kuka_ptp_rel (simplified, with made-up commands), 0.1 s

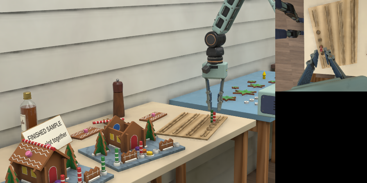R joints 38 39 17 116 -23 29 -111, 430 -172 94, 0 0 -100, 95 31 0, 25. Torso joints 450. Base. Camera -417 1389 549, 61 -76 -22, -78 -62 -3

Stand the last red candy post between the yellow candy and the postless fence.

PTP_REL {A1 -0.47, A2 1.04, A3 -0.59, A4 -0.14, A5 -0.47, A6 -0.96, A7 0.42}
